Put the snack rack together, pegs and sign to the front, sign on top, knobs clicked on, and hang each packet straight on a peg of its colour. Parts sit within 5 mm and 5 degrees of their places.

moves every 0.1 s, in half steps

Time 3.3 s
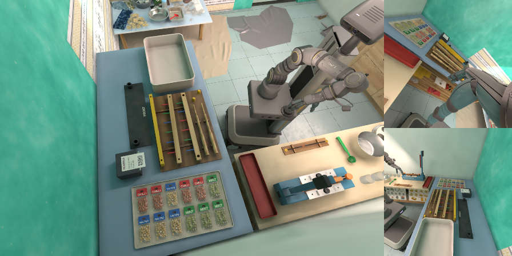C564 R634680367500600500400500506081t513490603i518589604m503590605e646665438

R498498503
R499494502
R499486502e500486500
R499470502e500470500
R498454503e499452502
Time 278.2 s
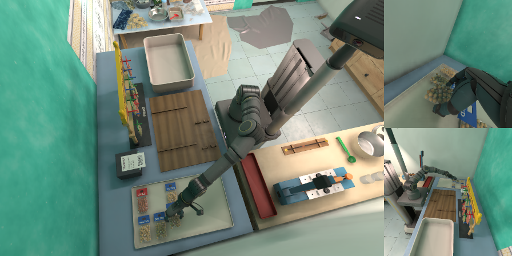C564 R488734255496591458405484474032t513507604i512566605m505537558e568671333

R468460621536476561500
R469464627539476563500
R468466628539474563500e490412558
R467466627539474563500e484424559
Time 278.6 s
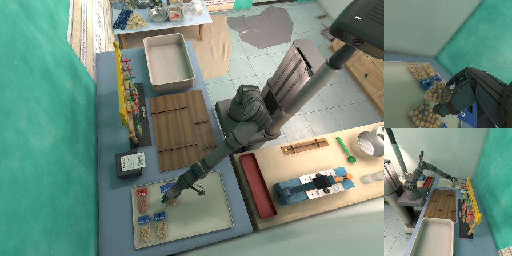C564 R482728276468591475420460456032t513507604i512566605m505537558e569655341

R468466626539474563500
R468466626539474563500
R468468626538474562500
R467468627538474562500
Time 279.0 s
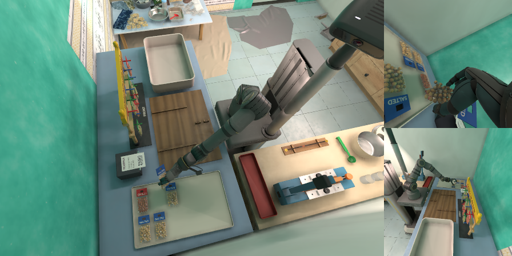C564 R476723296440579486445447436032t513507604i512566605m505537558e567646349

R466468629537474556500
R464468631536474554500
R463468632533474547500
R463468632534474542500e472486527
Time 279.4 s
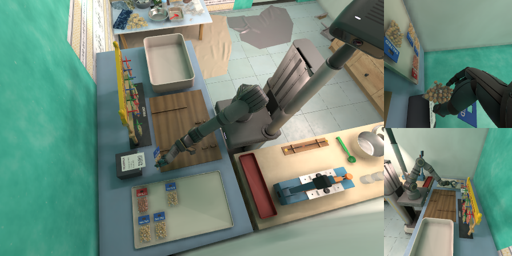C564 R469717317421560490472449419032t513507604i512566605m505537558e564642354

R463466632532474534500e468488529
R462464634533474530500e464490531
R461464636530474523500e461492536
R460464637531474519500t501505500e456494536
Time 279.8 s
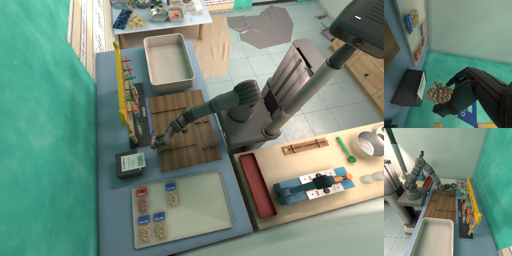C564 R463711338413548487492461408032t513507604i512566605m505537558e558640359

R460464637528474512500e455498537
R460462637530474506500e451502537
R460462640529476500500e449506536
R460460640529476496500e445512535
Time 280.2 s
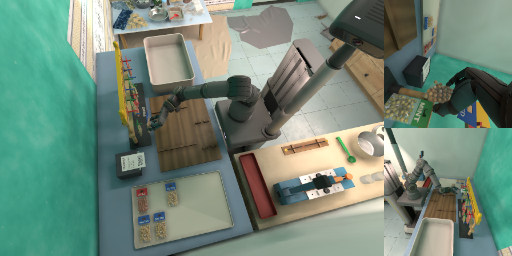C564 R456704360413547482507476403032t513507604i512566605m505537558e551640365

R460460640529478493500e438520538
R460460640529478493500e433526542
R462460638529480493500e431530548
R464462631529480493500e432534553
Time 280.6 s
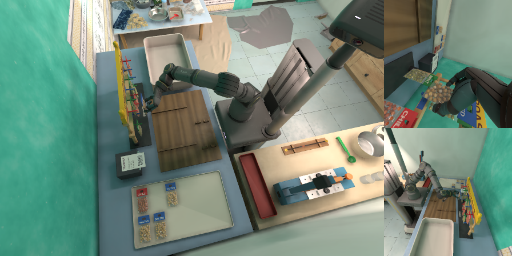C564 R450698382417553480519492402032t513507604i512566605m505537558e540644371

R471470603523484494500
R478480575515488496500
R488488543508494498500
hold
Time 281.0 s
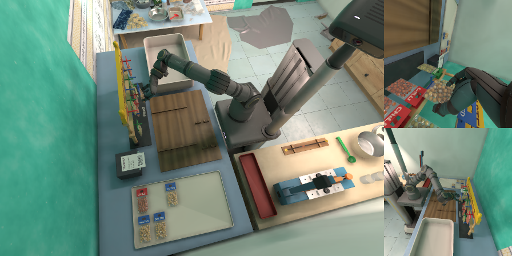C564 R446695394420556479525500403032t513507604i512566605m505537558e533648378

R498496506
hold
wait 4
R501500498
hold
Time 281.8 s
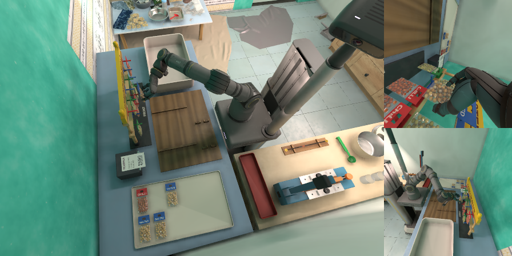C564 R446695394420556479525500403032t513507604i512566605m505537558e532648379

hold
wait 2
R496500499
R491500499
R483502496
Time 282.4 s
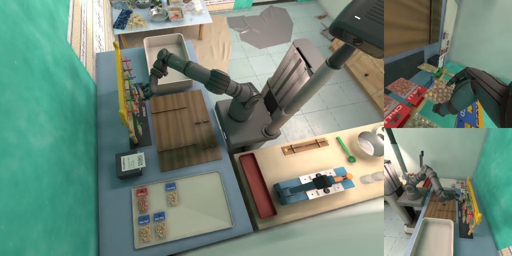C564 R446695394420556479525500403032t513507604i512566605m505537558e532648379

R476502496499500502500
R470502494498502499500
R466500494499502497500
R468500493501502491500
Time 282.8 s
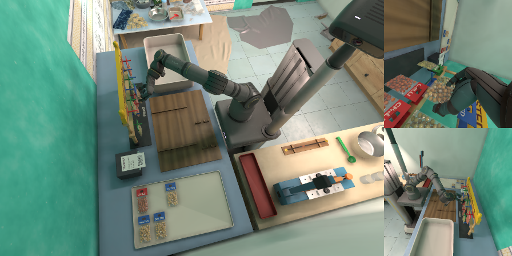C564 R442695393420556480525500403032t513507604i512566605m505537558e530650380

R473502494503500485500
R482502495503500485500
R487500498503500488500t500503500i501497500
Rt500501500i500499500
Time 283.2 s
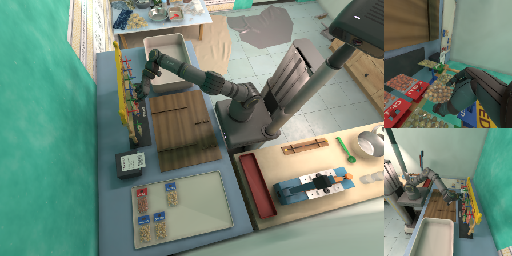C564 R438696392425563481524500403032t513507604i512566605m505537558e528653381

Rt500499500i500501500
Ri500501500
Rt500498500i500502500
Rt500497500i500503500
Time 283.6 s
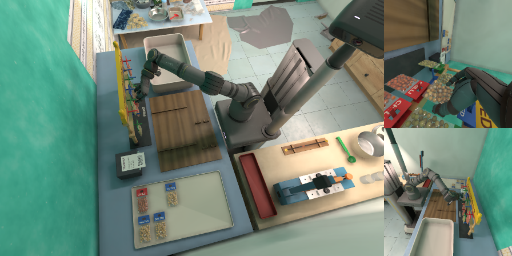C564 R438695392425564481524500403034t513506604i513568605m505537558e527653381

Rt500497500
Rt500499500i500504500m500500502
Rt499502500m500500503
Rm500500503
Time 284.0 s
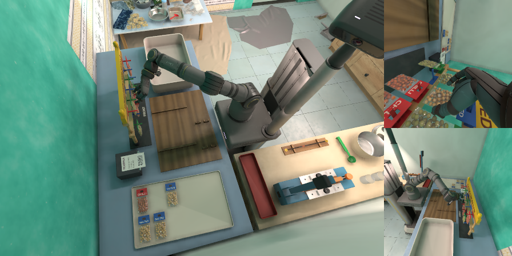C564 R438695392425564481524500403038t513504604i512572605m505537560e527653381

Ri500501500m500500502
hold
hold
hold
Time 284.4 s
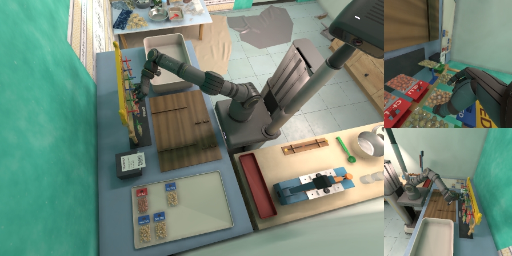C564 R438695392425564481524500403036t512506604i512573605m505537562e527653381

hold
hold
hold
hold
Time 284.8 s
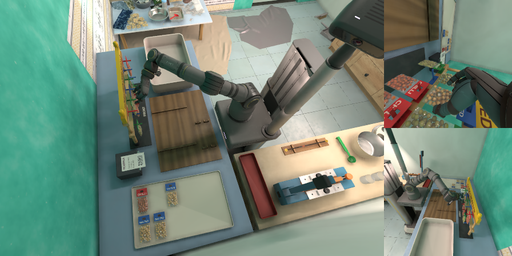C564 R438695392425564481524500403036t512506604i512573605m505537562e527653381

hold
hold
hold
hold
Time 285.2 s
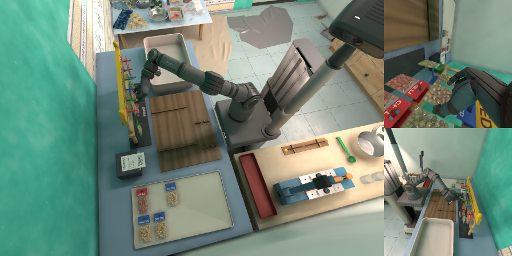C564 R438695392425564481524500403036t512506604i512573605m505537562e527653381

hold
hold
hold
hold
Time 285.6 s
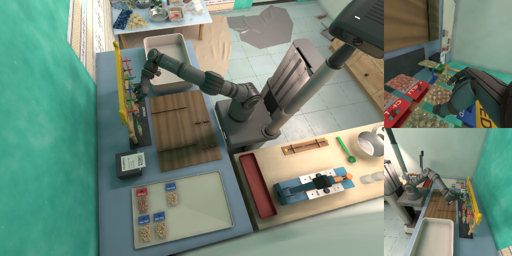C564 R438695392425564481524500403036t512506604i512573605m505537562e527653381

R509492504t500498500i500502500
R522484503498500499500
R541478494497506498500
R555478477495512494500t500501500i500499500
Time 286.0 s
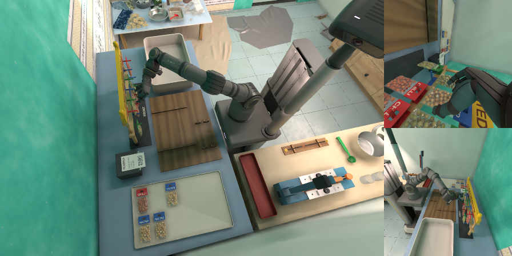C564 R441694392425564481524499403039t512504604i512574605m505537562e529651380

R564494445489524488500i500499500e575446440
R570512415484536484500e596444430
R573528390480544479500e613446427
R574536381479546478500
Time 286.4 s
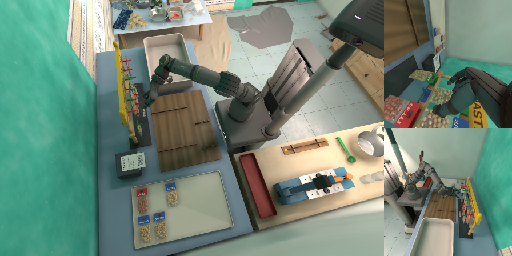C564 R451694381427568489507491401037t512505604i512574605m505537562e543642370

R575538379477548477500
R575540379477548477500e625464466
R572542380478548475500e617478471
R569542377478546475500e608490469
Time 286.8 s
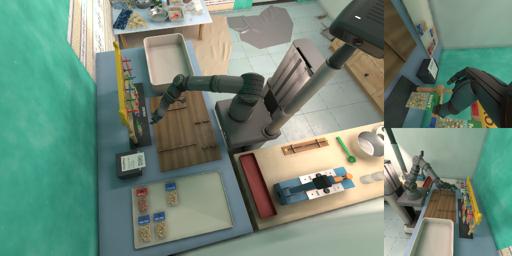C564 R463701362435576499478479405037t512505604i512574605m505537562e563636364

R562542377480546477500e596502469
R558542375481546475500e585510468
R551544375481546475500
R547546374481544475500
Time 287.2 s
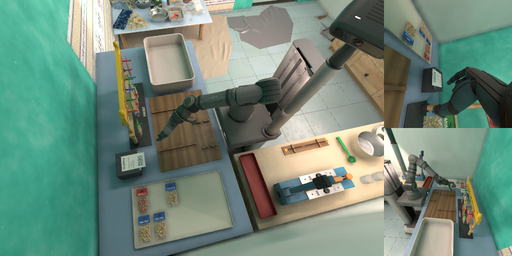C564 R473708343447584505451474416037t512505604i512574605m505537562e578637359

R539548374481544475500
R532552374482544473500
R526554373484544474500
R520554371484542474500
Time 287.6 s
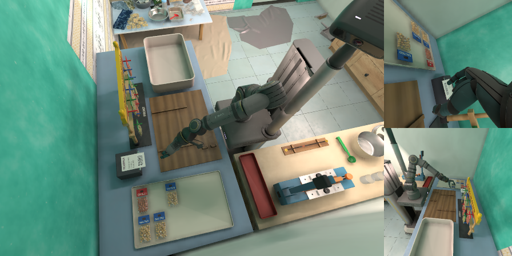C564 R480717322461592508429476434037t512505604i512574605m505537562e579638356

R516552370482542473500
R511552370483542472500
R509554369481542470500
R511558370483540469500
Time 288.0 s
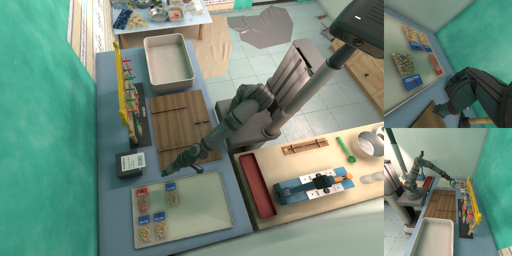C564 R482725301477597507412482455037t512505604i512574605m505537562e567642354

R512560373483538469500
R510556381483536472500
R508544406486528478500
R504530433490520483500
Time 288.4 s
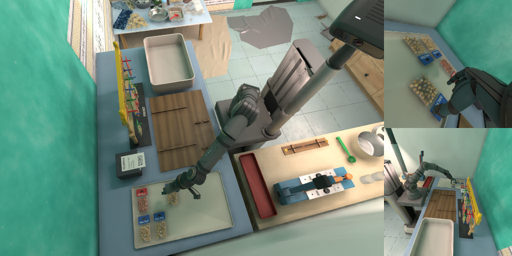C564 R485735282494600502403494475037t512505604i512574605m505537562e557655345

R503516461494512491500
hold
hold
hold
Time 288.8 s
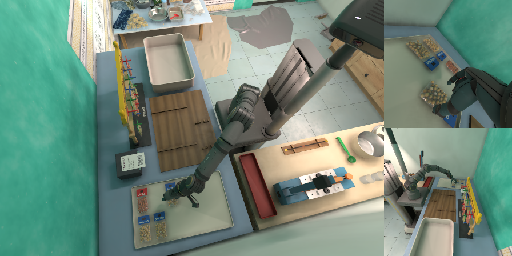C564 R485737277498600500402498481037t512505604i512574605m505537562e555660342

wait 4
R498498503
hold
hold
R501508503
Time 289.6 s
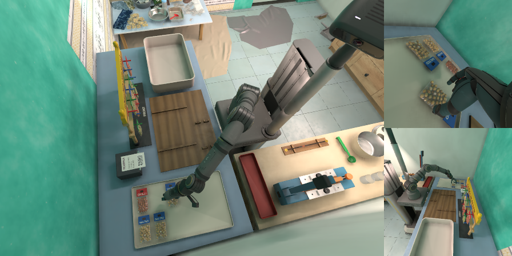C564 R485737277498600500402498481037t512505604i512574605m505537562e555660342

R501518503
R501530503
R501534503499500502500
R501530503
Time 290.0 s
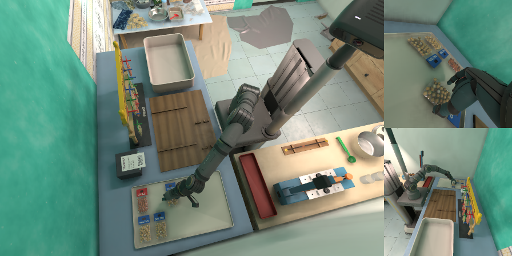C564 R485741277497600500402497481037t512505604i512574605m505537562e555661341

R502524501
hold
hold
hold
Rt500502500i500496500
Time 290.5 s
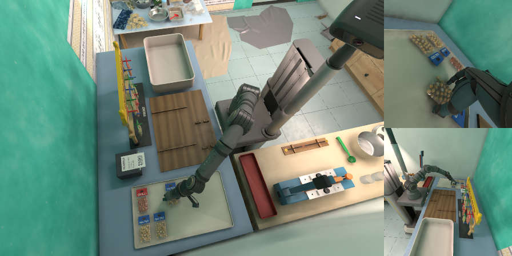C564 R485744277497600499402497481037t512505604i512574605m505537562e556663341

Rt500505500i500494500
Ri500494500
Ri500495500
Rt501500500i500499500
Rt501503500i501497500m500500499
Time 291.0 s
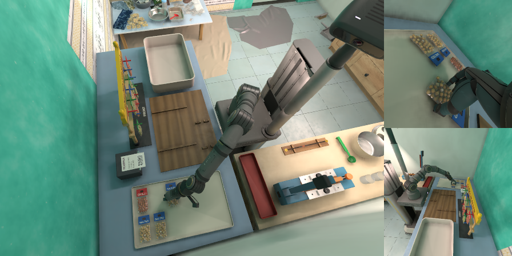C564 R485744277497600499402497481032t512507604i512568605m505537562e556663341

Rm500500498
Rt500504500i500496500
Rm500500498
Rt500504500m500500498
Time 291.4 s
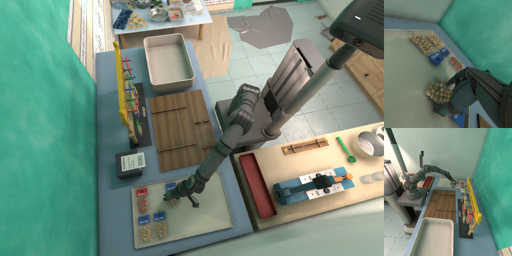C564 R485744277497600499402497481032t512507604i512567605m505537560e556663341

hold
hold
R499482502
R498464506500496500500
R496446531499486504500
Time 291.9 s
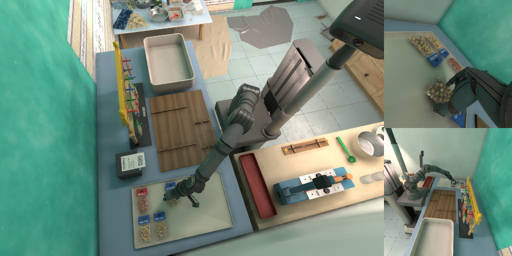C564 R485741277497600499402497480032t512508604i512567605m505537558e556661341

R494440562502472508500
R492444596503458514500
R492450623505446518500
R492458637505440521500
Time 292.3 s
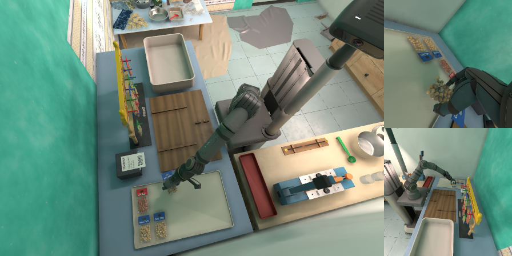C564 R483732292489599499410490458031t512508604i512567605m505537558e559648350

R492460644505436521500
R493464645505436521500
R490462646505436521500
R492464644505436521500e492452608
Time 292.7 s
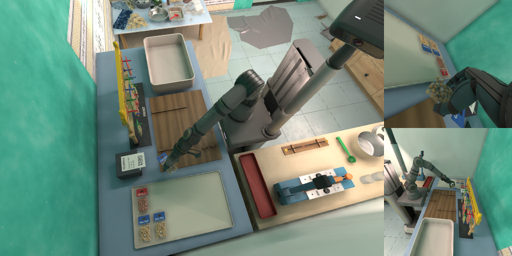C564 R481726315478597496432481429031t512508604i512567605m505537558e560636366

R492462644505436521500e497464597
R492464644505436521500
R492464644505438521500
R487466644507442522500
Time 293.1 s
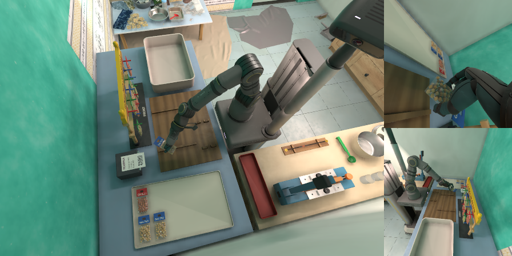C564 R479719337468594489464477410031t512508604i512567605m505537558e559631380

R482466645508446524500
R474466642507452529500
R468464640506458533500
R462466638507464536500
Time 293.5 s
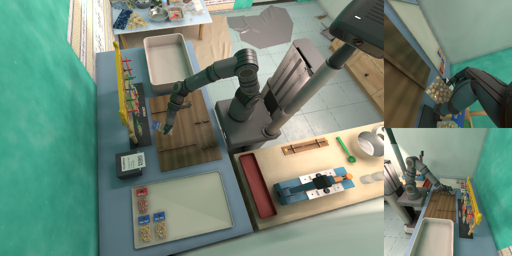C564 R475714359457588482493477403031t512508604i512567605m505537558e557630386

R458466636509468540500
R453468633510474543500
R448468629507478546500
R444468629505484549500
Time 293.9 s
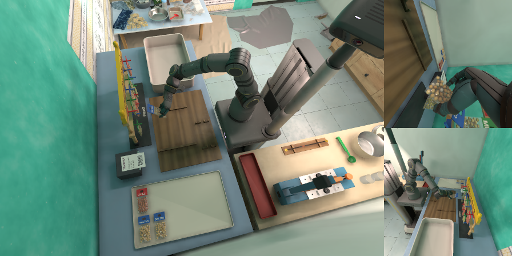C564 R467708380440577477513482403031t512508604i512567605m505537558e551633390

R440470628506488552500
R436470626503494556500
R433472624502496557500
R428472623501498559500e432552546
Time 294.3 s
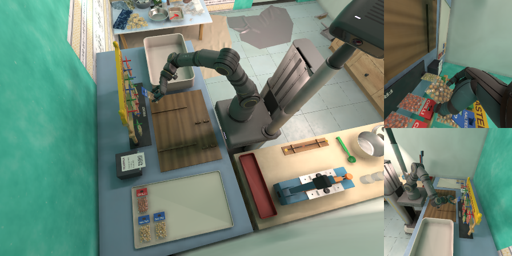C564 R456702400421556475522489403031t512508604i512567605m505537558e541638395

R428474623500500560500
R429474619501500559500
R435476613501500556500
R448480591501500544500
